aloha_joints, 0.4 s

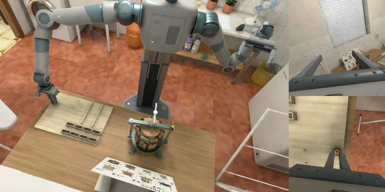R joints 54 82 -107 80 -84 37 12, 344 -708 31, 0 0 -100, -28 -96 0, 17. L joints -11 37 85 143 -65 82 -16, 322 430 606, 87 -48 -7, -49 -86 -16, 128. Torso joints 881. Base. Camera 1039 -125 1148, -60 4 -80, -7 99 11
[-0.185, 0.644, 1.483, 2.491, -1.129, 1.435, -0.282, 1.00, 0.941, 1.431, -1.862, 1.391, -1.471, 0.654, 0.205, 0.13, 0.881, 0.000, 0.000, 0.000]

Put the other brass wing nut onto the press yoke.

[-0.185, 0.644, 1.481, 2.491, -1.131, 1.434, -0.282, 1.00, 1.044, 1.525, -1.779, 1.665, -1.688, 0.842, 0.381, 0.00, 0.881, 0.000, 0.000, 0.000]
